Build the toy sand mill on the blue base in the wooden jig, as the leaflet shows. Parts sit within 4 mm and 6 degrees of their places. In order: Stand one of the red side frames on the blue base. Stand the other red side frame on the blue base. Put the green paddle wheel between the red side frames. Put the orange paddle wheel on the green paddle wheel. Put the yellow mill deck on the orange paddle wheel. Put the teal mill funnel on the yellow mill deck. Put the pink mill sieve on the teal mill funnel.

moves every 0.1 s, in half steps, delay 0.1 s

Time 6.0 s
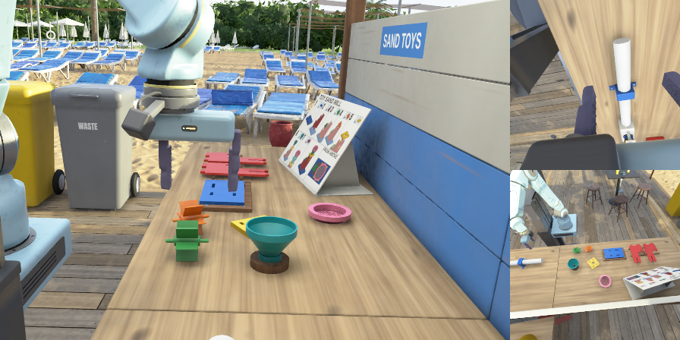C515 R470542388500600500600500501072e409446418

hold
B502500496
B507500485
B514500469
B520500455
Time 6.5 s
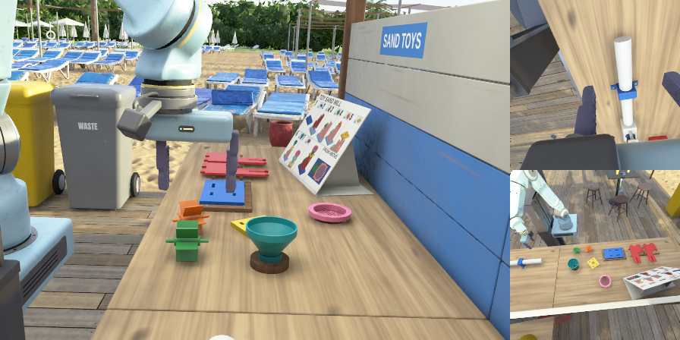C515 R469542387500600500600500498072e408446419

B525501444
B529503435
B532504429
B533505428
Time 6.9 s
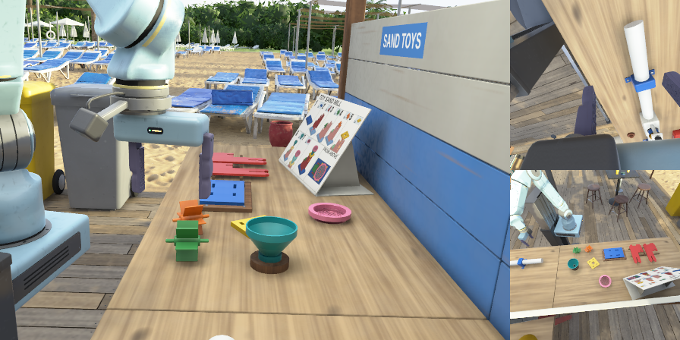C515 R461542384500600500598500480072e407446425

B531507431
B528509436
B523508445
B518507456
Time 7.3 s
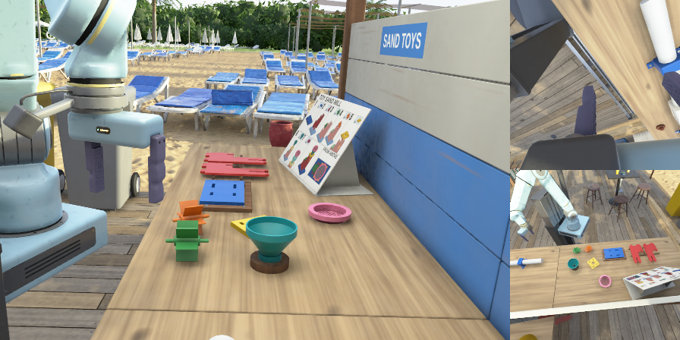C515 R448542382500600500592500461072e404446433

B509505471
B503501486
hold
hold
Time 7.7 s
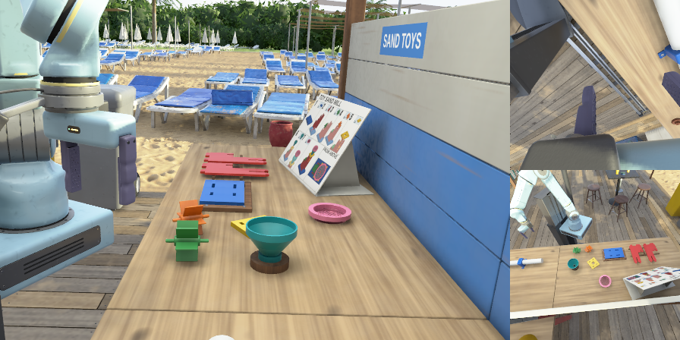C515 R443542381500600500589500454072e403446437

hold
hold
hold
hold
